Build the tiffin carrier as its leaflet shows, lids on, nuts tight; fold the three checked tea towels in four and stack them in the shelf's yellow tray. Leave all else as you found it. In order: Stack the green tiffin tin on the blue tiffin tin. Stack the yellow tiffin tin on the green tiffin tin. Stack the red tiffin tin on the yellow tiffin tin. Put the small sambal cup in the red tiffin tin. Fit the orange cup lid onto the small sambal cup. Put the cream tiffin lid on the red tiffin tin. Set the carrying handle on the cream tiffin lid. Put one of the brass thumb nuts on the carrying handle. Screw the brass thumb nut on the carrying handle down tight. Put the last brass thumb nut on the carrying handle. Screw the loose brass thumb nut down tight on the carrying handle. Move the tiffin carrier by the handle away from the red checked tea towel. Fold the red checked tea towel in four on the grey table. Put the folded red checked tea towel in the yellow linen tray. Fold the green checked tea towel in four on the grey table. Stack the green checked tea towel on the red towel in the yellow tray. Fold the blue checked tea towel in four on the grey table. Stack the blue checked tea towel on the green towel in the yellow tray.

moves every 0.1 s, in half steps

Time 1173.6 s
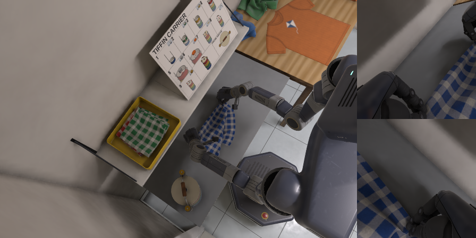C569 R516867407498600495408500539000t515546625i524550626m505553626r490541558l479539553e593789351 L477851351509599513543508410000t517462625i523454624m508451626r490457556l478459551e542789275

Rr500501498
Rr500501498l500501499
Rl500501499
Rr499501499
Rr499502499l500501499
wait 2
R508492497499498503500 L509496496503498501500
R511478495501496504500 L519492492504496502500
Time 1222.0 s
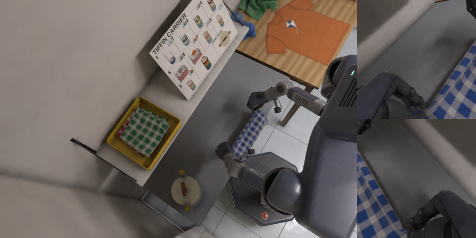C569 R556852389498600491401499511000t515539626i525549625m507551626r490543556l478542551e635782340 L516852331511599508550501413000t516463624i525450626m506450624r490457556l478458551e580781258

R470512520499508503500 L469512518503492501500
R470512520502508503500 L469512518503492501500
R470512520502506503500 L467512519502490503500
R472512519501506502500 L467512519502490503500
R472510519501506502500 L469512518503492501500
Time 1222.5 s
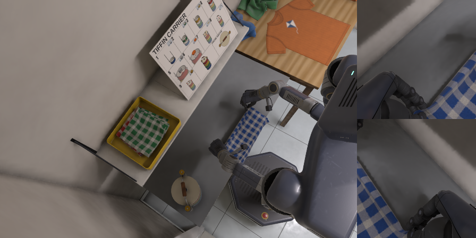C569 R547856394495600492402496517000t515539626i525549625m507551626r490543556l478542551e626786343 L507856336509599510557504418000t516463624i525450626m506450624r490457556l478458551e572785260

R472512519501508504500 L472514519503492501500
R475512516502508503500 L475514516504492502500
R478514514501506502500 L477514513502492503500
R482514512501506502500 L481514510501492502500
R483516511501506502500 L483516511503494501500
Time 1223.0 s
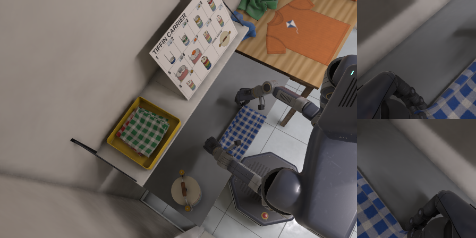C569 R541860399492599492403494523000t515539626i525549625m507551626r490543556l478542551e619788345 L501860341507599513562506422000t516463624i525450626m506450624r490457556l478458551e564787262

R485516510501506502500 L483516511501494502500
R485514510501506502500 L487516509501494502500
R488512508 L488512508
R493506504500502500500 L492506503501498502500
hold
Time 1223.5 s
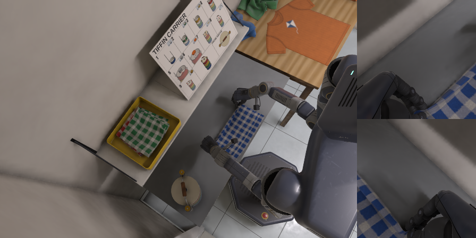C569 R536864402491599493404493528000t515539626i525549625m507551626r490543556l478542551e615789347 L496864344505599514566507425000t516463624i525450625m506450624r490457556l478458551e559788262

hold
hold
hold
R502500499
hold
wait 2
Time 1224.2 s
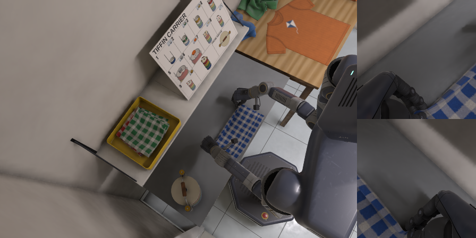C569 R536864402491599493404493528000t515539626i525549625m507551626r490543556l478542551e615789347 L497864344505599514566507425000t516463624i525450625m506450624r490457556l478458551e559788262

R503500498t502520493i496492497m499491495r500500501l500500501 L504500495t500484494i497508497m500505497r500500501l500500501
R506500498t501513496i497497499m499495497r500499504 L506500494t500491497i498502499m500500499r500500503l501501503
R508500497t500498498i500510501m500507499r500497508l501499504 L506500494t499501500i499491501m500491501r500502508l501502507
R508502497t500501499i500504500m499503499r500498505l501498505 L506500494i500490501m500493501r500502505l500502505
R508502497t500491498i500511498m500511499 L506502494t498509500i499486499m500486501r500501503l500501503
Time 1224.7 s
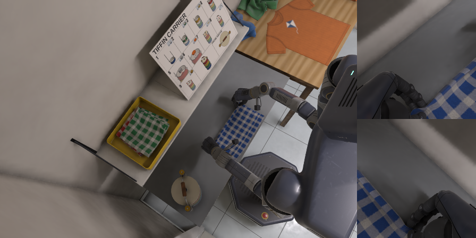C569 R538864401491599493404493528001t515539624i524555626m506555625r490540562l479540555e616789346 L498864343505599514566507425006t516463624i524442626m506443625r490459562l478460557e560788262

R508500497t500496500i500504499m500504500r500500502 L506502494t499504500i500495499m500495500r500500502l500500502
R508498497t500489500i500510500m500510500l500500502 L504500492t500510500i500491499m500490500
R508496497t500495500i500504500m500504500r500500502 L504496492t500504500i500498500m500497500r500500502
R507488500t500490500i500509500m500509500r500500502l500500502 L504488492t500507500i500494500m500493500r500500502l500500501
R507480503t500497500i500503500m500503500r500500502 L502480492i500498500m500497500
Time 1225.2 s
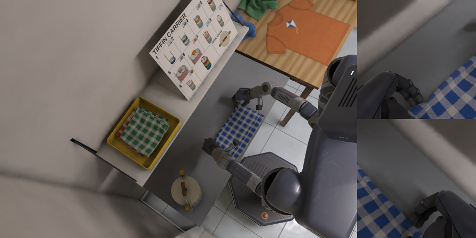C569 R539863401491599493404493528021t515529624i524565625m506565625r490540565l478540558e617788346 L498864341505599514566507425025t515473624i524433625m506433625r490459565l478460558e563788262

R508476502t500494500i500506500m500505500 L500474493t500504500i500496500m500496500
R509474499m500503500l500499501 L503474493t500504500i500497500m500497500l501500501
R513472494t500496500i500504500m500504500 L508472487i500497500
R519470490t500496500i500503500m500504500 L515472483t500503500i500497500m500497500
R526472485i500503500l501500500 L524472482
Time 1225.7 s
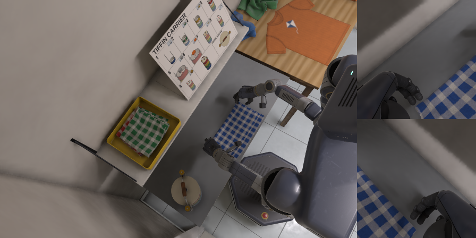C569 R543855401491599494404493528035t515522624i524572625m506572625r490540566l478539560e622787344 L500856338505599514566507425036t515478624i524428625m506427625r490459566l479460560e569786261

R528474484t500497500i500503500m500503500 L526474481t500503500i500497500m500498500e540486502
R523478485 L522478483e535488503
R517482489 L516482487i500499500
R510490493 L509490492
hold
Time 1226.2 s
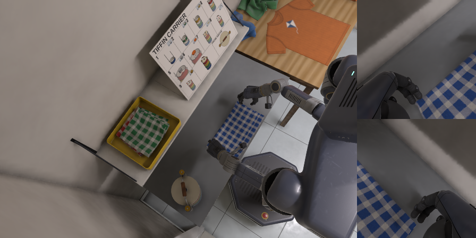C569 R548851398491599493404493528040t515520624i524574625m506574625r490540566l479539559e628785341 L505851335505599514566507425040t515481624i524426625m506426625r490459566l479460560e577783261

R499500498
hold
hold
hold
R507500488500502500500 L512500497498498501500
R513502477502504499500t500499500 L525502498496498501500m500499500
